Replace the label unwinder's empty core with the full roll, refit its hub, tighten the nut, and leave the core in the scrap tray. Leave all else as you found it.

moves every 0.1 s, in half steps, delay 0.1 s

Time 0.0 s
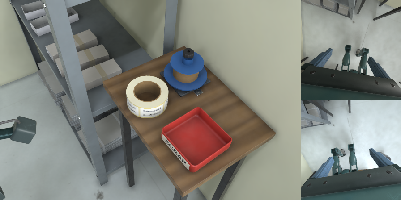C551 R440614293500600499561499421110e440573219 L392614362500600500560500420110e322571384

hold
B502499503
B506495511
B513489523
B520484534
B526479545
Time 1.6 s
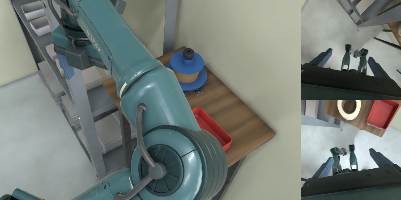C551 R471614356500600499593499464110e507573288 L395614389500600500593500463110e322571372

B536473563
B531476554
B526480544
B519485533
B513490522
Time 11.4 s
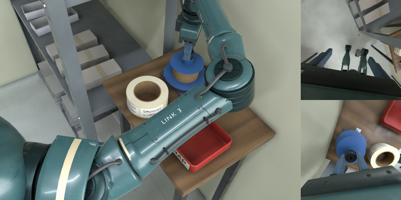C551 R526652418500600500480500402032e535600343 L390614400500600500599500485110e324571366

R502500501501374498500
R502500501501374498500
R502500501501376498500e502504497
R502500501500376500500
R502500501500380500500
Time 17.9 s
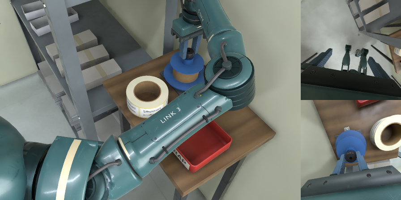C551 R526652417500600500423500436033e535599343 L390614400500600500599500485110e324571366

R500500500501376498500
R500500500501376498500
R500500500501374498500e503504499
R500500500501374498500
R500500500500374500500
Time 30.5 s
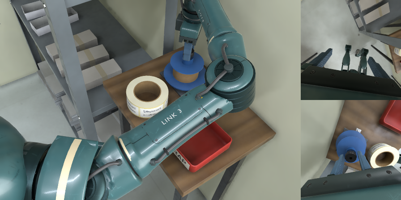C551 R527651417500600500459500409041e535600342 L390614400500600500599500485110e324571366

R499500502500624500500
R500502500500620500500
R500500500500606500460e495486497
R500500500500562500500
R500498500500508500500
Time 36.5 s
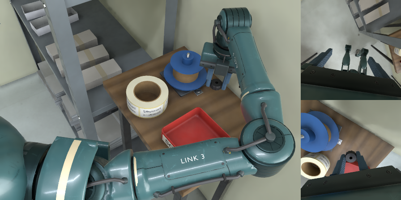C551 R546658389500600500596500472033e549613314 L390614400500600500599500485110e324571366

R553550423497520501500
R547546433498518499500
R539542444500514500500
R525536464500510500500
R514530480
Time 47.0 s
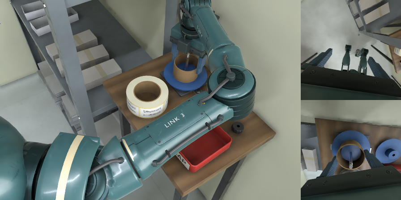C551 R526664417500600500580500439079e537607343 L390614400500600500599500485110e324571366

R500474500
R500444500500500500493
R500416500500500500504
R498402499
R499400497
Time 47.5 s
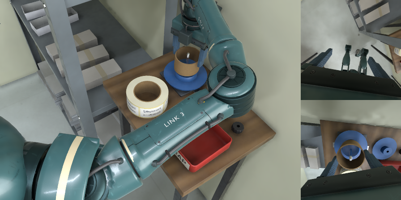C551 R526654417500600500580500439078e536604343 L390614400500600500599500485110e324571366

R500420476
R503456443e521484452
R506492414
R507516395
R505530387
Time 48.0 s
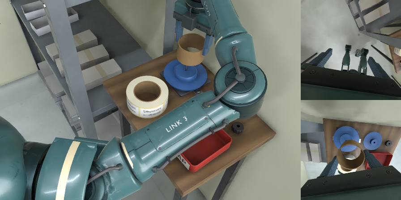C551 R527638407501600500580500439077e539599334 L390614400500600500599500485110e324571366

R505538387
R505542387
R505544387
R505542387
R506540390
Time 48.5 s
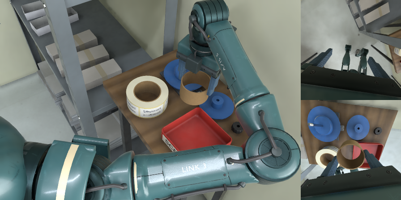C551 R528647378501600500580500439077e549613309 L390614400500600500599500485110e324571366

R504534406
R503526432
R502516462
R501508484
R501502496
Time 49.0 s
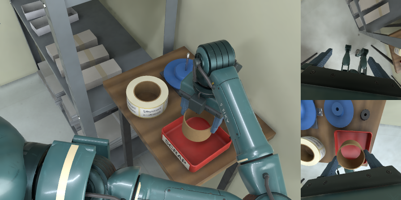C551 R529654358500600500580500439077e549626290 L390614400500600500599500485110e324571366

hold
hold
R500516500
R502536501e497516491
R504552501
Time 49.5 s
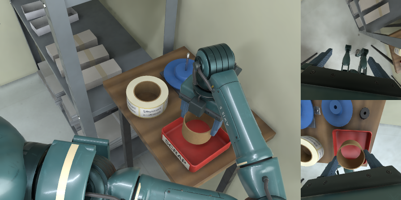C551 R530656357500600500580500439077e549627290 L390614400500600500599500485110e324571366

R504558501
R503550499
R503534499
R502516501
hold
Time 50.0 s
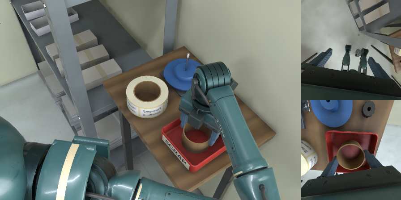C551 R530668357500600500580500439077e548630286 L390614400500600500599500485110e324571366

hold
R500502500500500500517
hold
hold
hold
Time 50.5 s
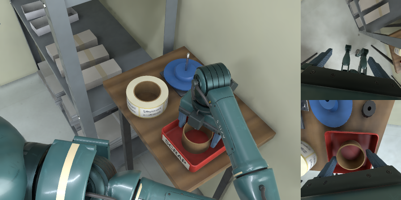C551 R531668358500600500580500439094e548630286 L390614400500600500599500485110e324572366

R500496500
R499482502
R495466504500500500460
R480460522500504500460
R462462544500510500460
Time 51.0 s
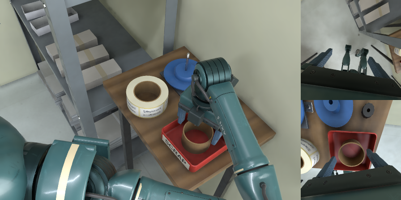C551 R530664358500600500579500439089e548630287 L390614400500600500599500485110e324571366

R441474568500516500464
R427490581500518500500
R420498588500520500500e494424603
R420500588502520501500
R421498589502520501500
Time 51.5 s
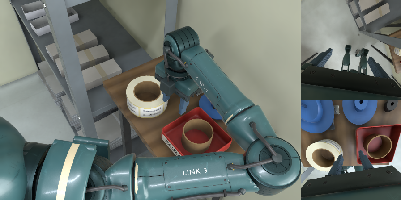C551 R515660375501600499571499430049e549614309 L390614400499600500599501485110e324572366

R421500589502520501500
R422498587502518501500
R426498582502518501500
R444498563502514501500
R463500543502510501500
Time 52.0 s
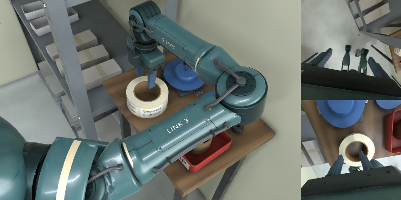C551 R493659399500600499557499418048e539601336 L390614400499600500599501485110e324572366

R484500520
R494500508
hold
hold
R501514498
R501528498
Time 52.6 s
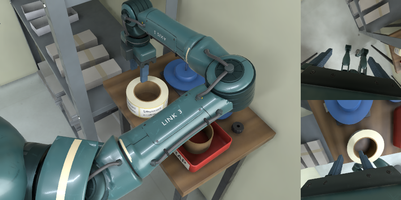C551 R490659403500600500554500416048e535600342 L390614400500600500599500485110e324572366

R501544498e501510506
R500552500e500510507
R500548500
R500536500
R500520500
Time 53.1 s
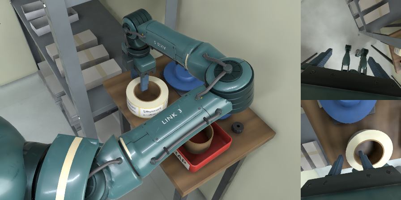C551 R490670402500600500554500416048e536603344 L390614400500600500599500485110e324571366

hold
hold
R500500500500500500460
R500500500500500500460
R500500500500500500460
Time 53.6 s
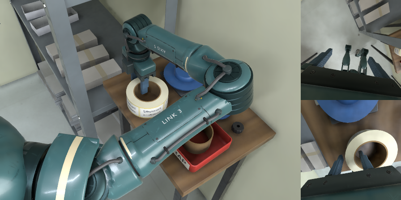C551 R490672402500600500554500416045e536604344 L390614400500600500599500485110e324571366

R500500500500500500464
hold
hold
R500498500
R500486500
R502468501
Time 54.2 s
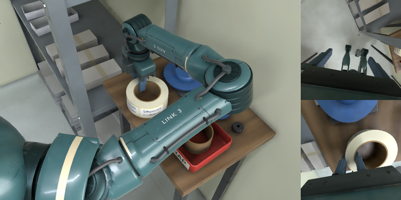C551 R490672402500600500554500416025e536604344 L390614400500600500599500485110e324571366

R507440505
R515420513
R532414527498500499500
R548418540
R555422548e484476509
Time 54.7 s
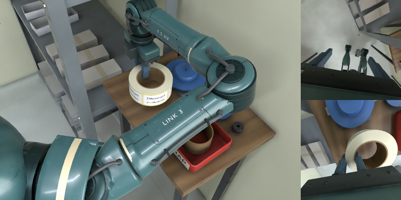C551 R493657405500600500554500416025e535600342 L390614400500600500599500485110e324571366

R558428550e479476517
R566440556e477484523
R571458559e474490531
R573480560e471498536
R568500557
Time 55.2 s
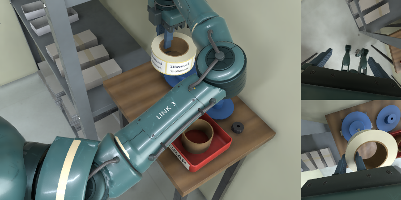C551 R509641419500600500554500416025e530595347 L390614400500600500599501485110e324571366

R548532540
R526560523
R510578507
R504580501
R500564500
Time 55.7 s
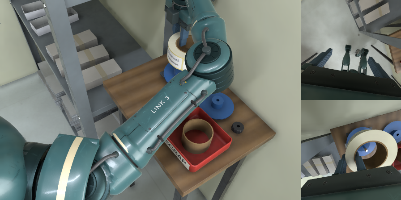C551 R520651428500600500554500416025e528601353 L390614400500600500599500485110e324572366

R498542499
R498518499
hold
hold
hold
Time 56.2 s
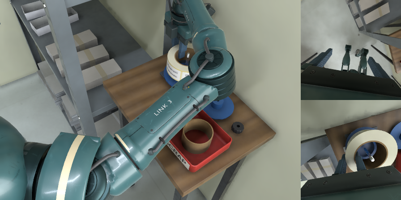C551 R520661428500600500554500416025e529605353 L390614400500600500599500485110e324572366

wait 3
R499496497
hold
hold
R500498500498500499500
R500500500
R500506500
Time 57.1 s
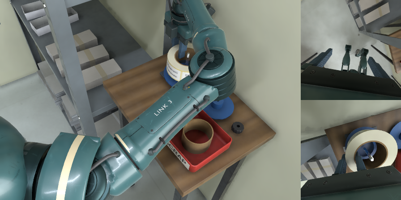C551 R520661428500600500554500416025e529605353 L390614400500600500599500485110e324572366

R500514500
R500518500
R500518500
R500514500
R500512500
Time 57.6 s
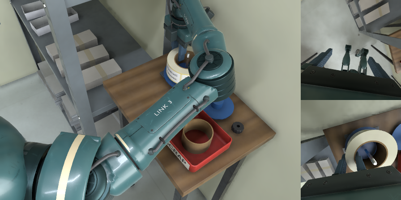C551 R520664428500600500554500416025e530606353 L390614400500600500599500485110e324572366

R501506498
R501502498
hold
hold
R500498500500500500513
hold
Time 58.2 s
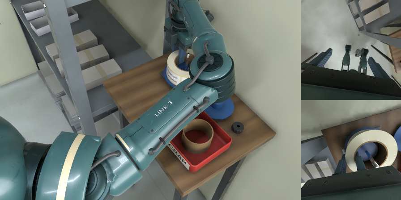C551 R520666428500600500554500416025e530607353 L390614400500600500599500485110e324572366

R498500499
hold
R500494500
R500478500
R500454500e494474498
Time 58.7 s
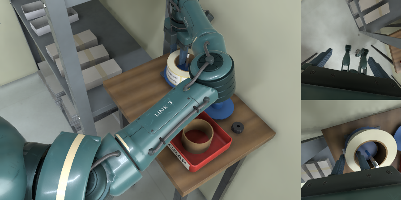C551 R520666428500600500554500416038e530607353 L390614400500600500599500485110e324572366

R500428500
R505418493
R513424482
R527446461500500500516
R544474436
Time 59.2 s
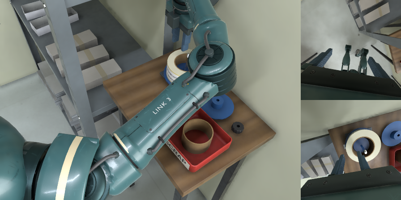C551 R521649426500600500554500416038e529600351 L390614400500600500599500485110e324571366

R557496418
R561506411
R561512411
R561522411
R559530414
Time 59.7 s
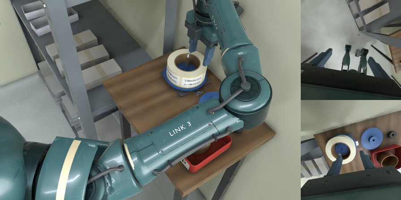C551 R535647407500600501554500416054e542602332 L390614400500600500599500485110e324571366

R556534419
R546540434
R530546457
R515544479
R506540495
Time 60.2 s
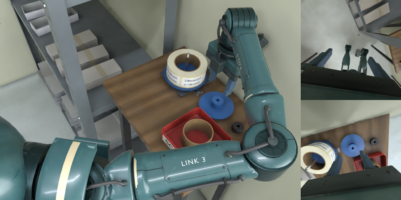C551 R547656388500600501554500416054e549612313 L390614400500600500599500485110e324571366

R501528498
hold
R500502500
hold
hold
hold
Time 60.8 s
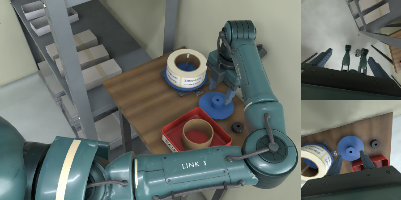C551 R548662387500600500554500416054e549614312 L390614400500600500599500485110e324571366

R500508500
R500520500
R502534501e500500500
R502542501
R499536502
R500528500
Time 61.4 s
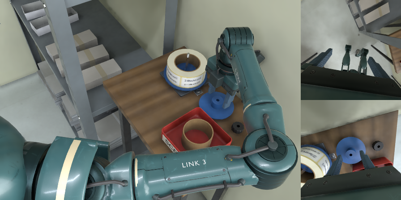C551 R548668388500600500554500416054e549614312 L390614400500600500599500485110e324571366

R500514500
hold
hold
R500500500500500500460
R500500500500500500460
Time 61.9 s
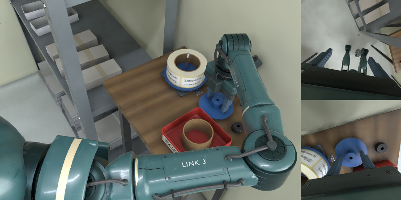C551 R548672388500600500554500416054e549615312 L390614400500600500599500485110e324571366

R500500500500500500460
R500500500500500500460
R500500500500500500466
hold
R500496500
R500484500
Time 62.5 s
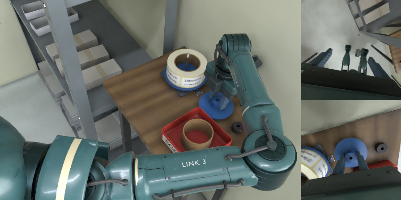C551 R548672388500600500554500416033e549615312 L390614400500600500599500485110e324571366

R500468500
R500440500
R499418502
R495406507
R487410515e491464528
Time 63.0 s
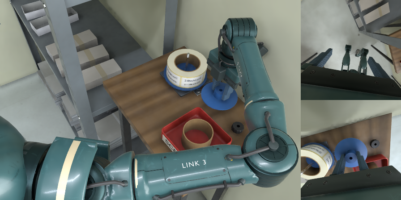C551 R548658388500600500554500416033e549613312 L390614400500600500599500485110e324571366

R471426538e484454545
R454444563
R443462579
R439472584
R439486584
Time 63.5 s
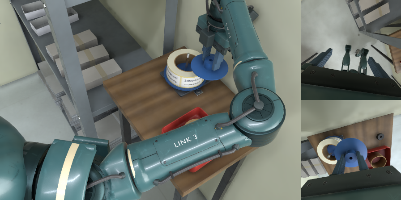C551 R538643402500600499554499416033e544603326 L390614400499600500599501485110e324571366

R443496579
R455502561
R473502539
R487502518
hold
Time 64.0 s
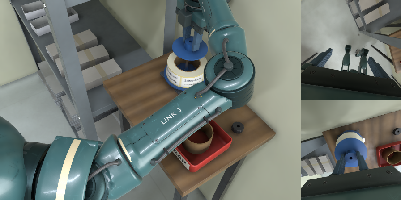C551 R527642417500600500554499416033e535598343 L390614400500600500599501485110e324571366

hold
hold
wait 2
R503510499
R504520501
R504530501
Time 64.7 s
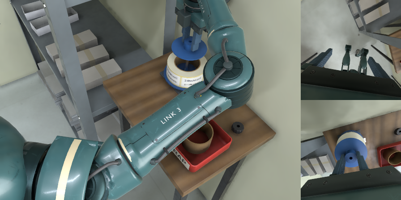C551 R526643418500600500554500416033e534599343 L390614400500600500599500485110e324571366

R500536500
R500544500e505510496
R501550498
R501542498
R503532499
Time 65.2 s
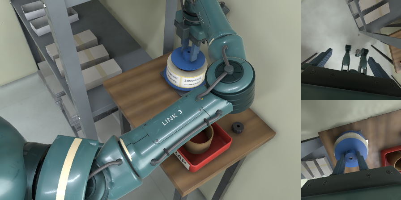C551 R527654418500600500554500416033e536602343 L390614400500600500599500485110e324572366

R503516499
hold
hold
R503500499500500500513
hold
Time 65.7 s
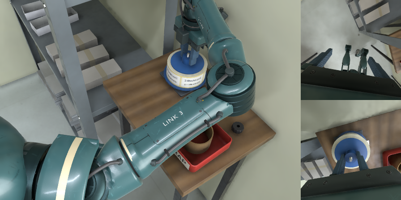C551 R527657418500600500554500416034e536603343 L390614400500600500599500485110e324572366

R500500500
hold
R497496501
R500484500
R501468498500502500500
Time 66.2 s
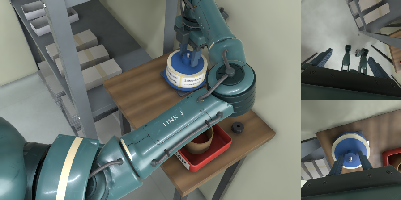C551 R527657417500600500554500416046e536603343 L390614400500600500599500485110e324572366

R507450490500506500500
R517444475500512500504
R535462449500522500500
R550494425500532500500
R559520412499540502500
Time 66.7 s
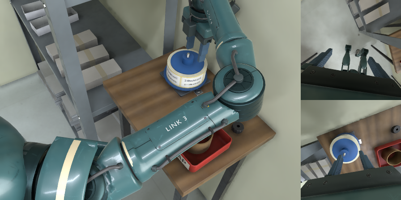C551 R532646410500600500544500410050e538601338 L390614400500600500599500485110e324572366

R559536412499540502500
R560542413498540499500e533538413
R559546414498538499500e526540413
R556546415500538500500
R556548415499538502500
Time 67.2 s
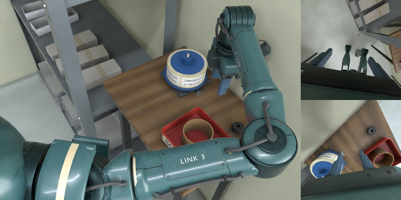C551 R546655390501600500513500401050e548610315 L390614400500600500599500485110e324571366

R555544417499538502500
R551540423500534500500
R538530441498526499500
R525520464498516499500
R511510484498508499500
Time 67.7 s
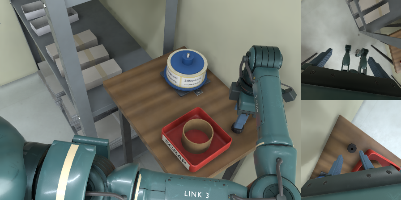C551 R560666369500600500481500402050e550623296 L390614400500600500599500485110e324571366

hold
R500500500500500500500
hold
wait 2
R500502500500486500500
R502504501500468500500
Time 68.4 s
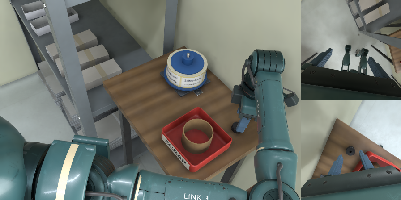C551 R560666368500600500480500402050e549625294 L390614400500600500599500485110e324571366

R503510499500438500500
R502516501500414500500
R500518500500398500500
R500518500500394500500
R503520499500394500500
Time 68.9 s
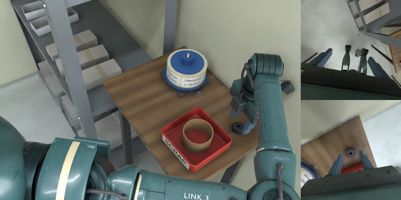C551 R561669368500600500537500407050e549625294 L390614400500600500599500485110e324571366

R503522499500404500500
R502524501500432500500
R500524500500462500460
R500516500500484500460
R500506500501496498460
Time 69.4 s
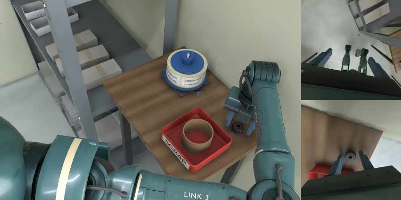C551 R561676368500600500589500454045e549625294 L390614400500600500599500485110e324571366

R500500500501500498460
hold
hold
R500498500
R499486502
R494472508
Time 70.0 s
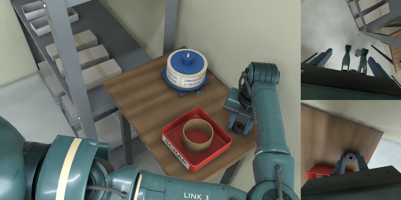C551 R561676368500600500589500454033e549625293 L390614400500600500599500485110e324571366

R481458528499496502500
R466450549500490500500
R454446566500486500500e502456564 Le500502500
R449450574500486500500
R448450578500486500500
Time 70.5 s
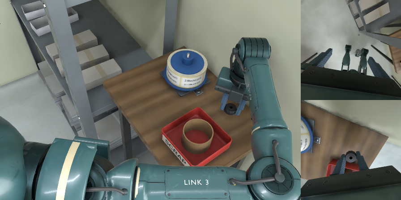C551 R554664379500600500592500461033e550620302 L390614400499600500599501485110e324571366

R446456577500486500500
R445454579500484500500
R444452578500484500500
R445454576502486501500
R447456577502486501500
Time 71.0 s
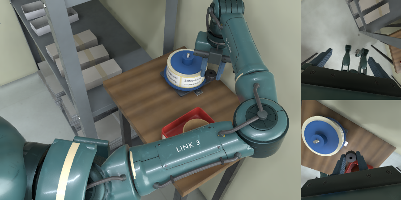C551 R539652399500600499596500474033e546606322 L390614400499600500599501485110e324571366

R449464577501486498500
R450472572501486498500
R461486556502488501500e466480549
R475494536502492501500
R489500516
